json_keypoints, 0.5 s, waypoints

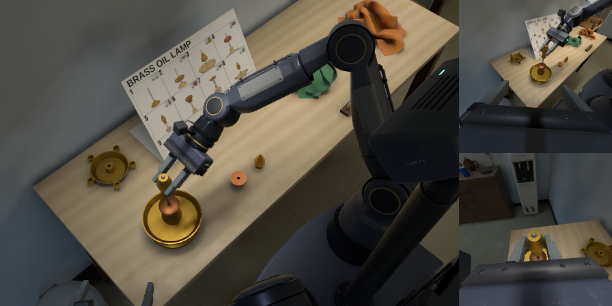R 449 152 232, 4 83 -56, 100 -5 0, 37. L 286 388 337, 58 -61 -54, -72 -69 0, 110. Base. Camera -48 428 1199, 39 -39 -84, -70 -71 0
{"right": {"points": [444.9, 52.5, 298.8, 421.0, 153.5, 232.1, 477.7, 150.9, 232.0]}, "left": {"points": [216.1, 461.2, 401.3, 238.6, 343.0, 336.8, 332.8, 432.6, 336.6]}, "base": [0.0, 0.0, 0.000]}

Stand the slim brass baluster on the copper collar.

{"right": {"points": [445.1, 52.8, 240.7, 426.1, 153.4, 173.8, 473.1, 151.2, 173.8]}, "left": {"points": [216.3, 461.1, 401.5, 238.8, 343.0, 336.9, 333.0, 432.6, 336.8]}, "base": [0.0, 0.1, 0.000]}
